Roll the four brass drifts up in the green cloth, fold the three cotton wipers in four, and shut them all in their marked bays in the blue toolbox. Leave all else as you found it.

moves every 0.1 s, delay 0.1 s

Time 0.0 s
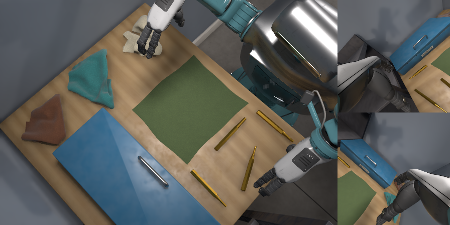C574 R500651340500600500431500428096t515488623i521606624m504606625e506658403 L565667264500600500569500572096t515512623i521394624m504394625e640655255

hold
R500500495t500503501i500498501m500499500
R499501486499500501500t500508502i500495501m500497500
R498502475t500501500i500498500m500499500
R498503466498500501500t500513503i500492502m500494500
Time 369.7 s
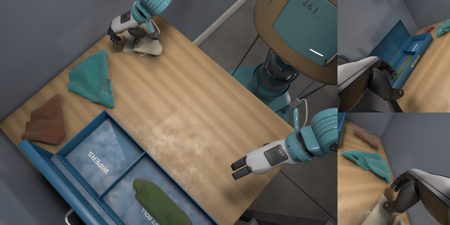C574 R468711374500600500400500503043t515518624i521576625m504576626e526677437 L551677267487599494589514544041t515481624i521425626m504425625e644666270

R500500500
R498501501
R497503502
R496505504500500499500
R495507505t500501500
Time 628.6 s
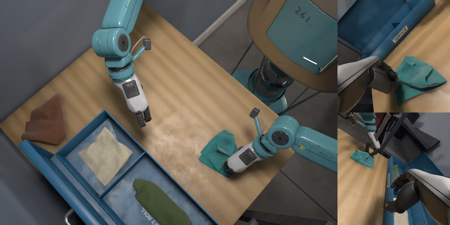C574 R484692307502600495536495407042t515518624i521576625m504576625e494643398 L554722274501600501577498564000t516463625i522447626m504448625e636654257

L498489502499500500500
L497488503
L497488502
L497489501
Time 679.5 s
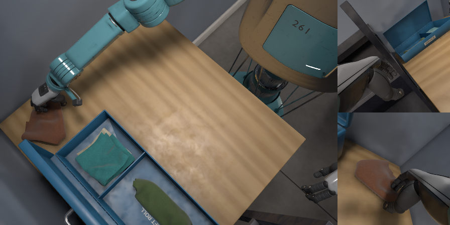C574 R407725321497600499404496473046t515517624i521577625m504577626e489652364 L599692257476597496569520569041t515481624i521425625m504425625e700636269

R500503501
R501503500
R501503500
hold
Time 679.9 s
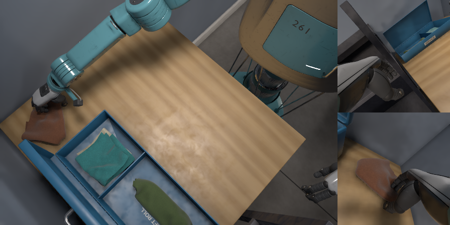C574 R407727321496600499404496473046t515517624i521577625m504578626e490651362 L599692257476597496569520569041t515481624i521425625m504425625e700636269

Rm500499499
hold
hold
hold
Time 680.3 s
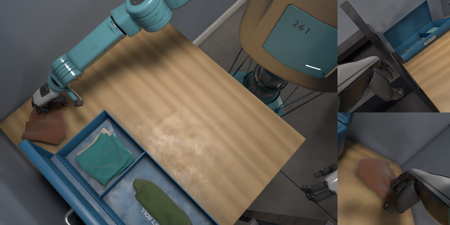C574 R408727321497600499404496473045t515517624i521577625m504577625e490651361 L599692257476597496569520569041t515481624i521425625m504425625e700636269

hold
R501501501t500505500i500495500m500496500
R503501501
R503501502i500495500m500496501
R503502502t501504500i500495500m500496501
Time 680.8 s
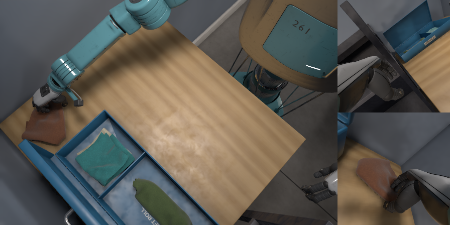C574 R408727321497600499404496473038t515520624i521573625m504573625e489653367 L599692257476597496569520569041t515481624i521425625m504425625e700636269

R503502501t500504500i500495500m500496500
R504503501i500495500m500495500
R503503501t500503500i500495500m500495500
R503504501t500503500i500495500m500495500
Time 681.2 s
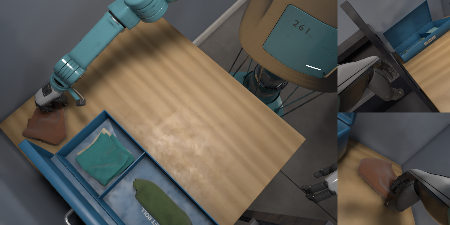C574 R410727321496600499404496473029t515525624i521568625m504569625e488654371 L599692257476597496569520569041t515481624i521425625m504425625e700636269

R503504501t500503500i500495500m500495500
R503504501t500503500i500494500m500495500
R503504502t501503501i500494500m500495500
Rt501503501i500494500m500495500
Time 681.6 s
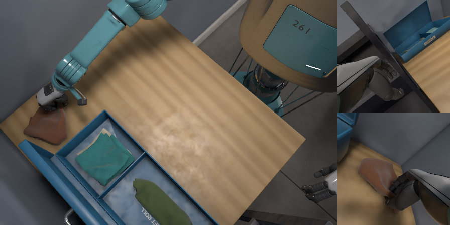C574 R410727321496600499404496473020t515528624i521563626m504563625e487654374 L599692257476597496569520569041t515481624i521425625m504425625e700636269

R502504501t500504500i500494500m500495500
R502505501t500505500i500493500m500495500
Rt500506500i500493500m500495500
Ri500494499m500495500
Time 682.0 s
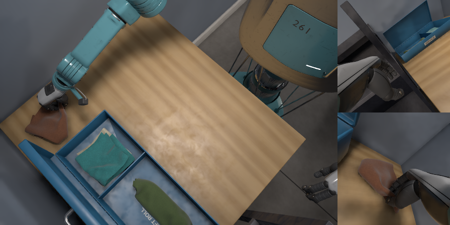C574 R411726322496600499404496473010t515532625i521557626m504557626e487654375 L599692257476597496569520569041t515481624i521425625m504425625e700636269

R501505501t500507500i500498499m500494500
R501504501t500507499m500494500
Rt500508499m500494499
Rt500506499i500499500m500498499
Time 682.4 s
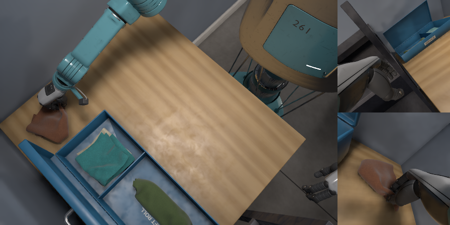C574 R411726322496600499404496473003t515536625i521555626m504553626e487654375 L599692257476597496569520569041t515481624i521425625m504425625e700636269

Rt500508498i499495499m500497499
Rt501512496i499492498m501495498
Rt501514495i499491497
hold
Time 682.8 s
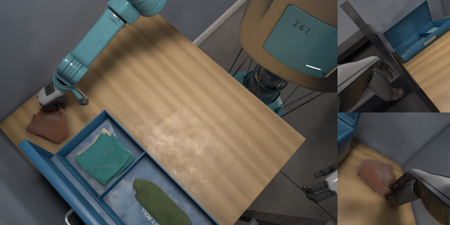C574 R411726322496600499404496473001t515537625i521553626m504552626e487654375 L599692257476597496569521569041t515481624i521425625m504425625e700636269

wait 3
R500501500t501516495i499492497m500494497
R501502501t502521492i499488495m500492496
R501501501t502523492i499487495m500491496
R500498501
